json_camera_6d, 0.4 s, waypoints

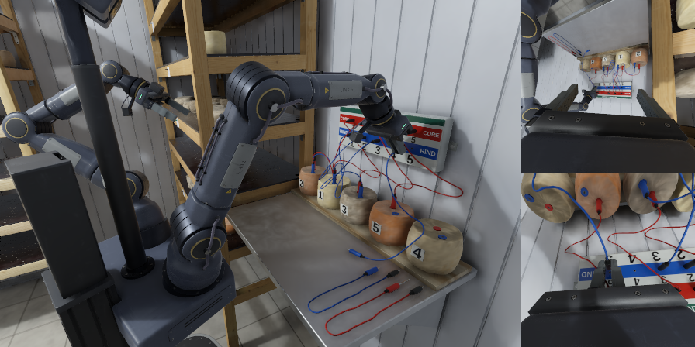R 393 -71 751, 61 59 52, -43 -30 85, 10. L -262 -192 847, 84 52 14, 6 -36 93, 110. Base. Camera 1404, -5 -93 -36
{"right": {"position": [0.393, -0.071, 0.751], "rotation": [-0.660, 0.748, -0.067, -0.431, -0.305, 0.849], "gripper": 0.010}, "left": {"position": [-0.262, -0.192, 0.847], "rotation": [-0.535, 0.777, 0.332, 0.060, -0.357, 0.932], "gripper": 0.110}, "base": [0.000, 0.000, 0.000]}

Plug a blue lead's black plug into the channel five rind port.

{"right": {"position": [0.410, -0.075, 0.759], "rotation": [-0.662, 0.746, -0.071, -0.425, -0.295, 0.856], "gripper": 0.000}, "left": {"position": [-0.262, -0.192, 0.847], "rotation": [-0.540, 0.776, 0.327, 0.051, -0.358, 0.932], "gripper": 0.110}, "base": [0.001, 0.000, 0.001]}
